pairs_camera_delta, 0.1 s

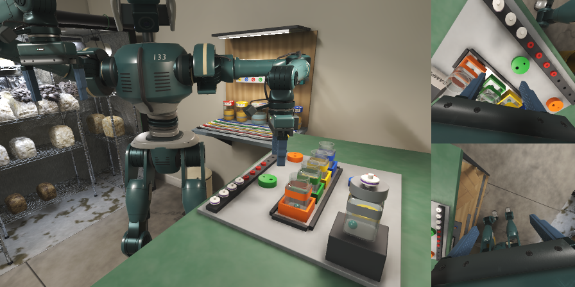R -386 -119 590, 3 94 34, -100 1 6, 110. L 174 34 663, 3 95 32, 7 -32 94, 73. Base. Camera 390, -3 -94 -34

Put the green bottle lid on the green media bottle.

R: position x=+0 y=+0 z=+0 | L: position x=-10 y=+24 z=+51 rotation rx=+1.3 ry=+25.5 rz=+8.9 | base forward=+0 left=+0 turn_left=+0.0
